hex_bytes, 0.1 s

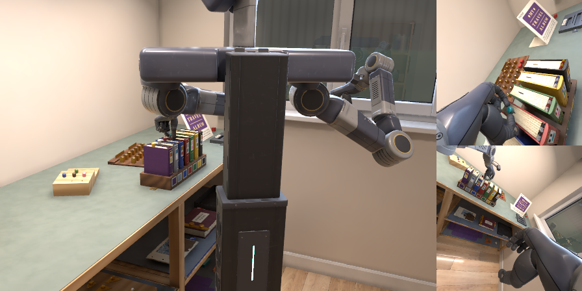R 436 300 1459, -2 99 14, -72 -11 68, 50, tips 15 14 124, 21 79 125, 4 79 125, -13 80 122, -27 82 109. L -193 437 1613, -1 100 3, 55 3 -84, 9, tips 18 -29 106, 18 -62 108, 7 -45 63, -11 -43 56, -22 -42 51. Base. Camera 590, 0 28 96, 100 -2 0

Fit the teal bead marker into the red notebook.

8008008008008008007AE8008008008008008008008008008008008008008008007D57FE7807FD801863E048008168097F37F4800800800800800800800800800800800800800
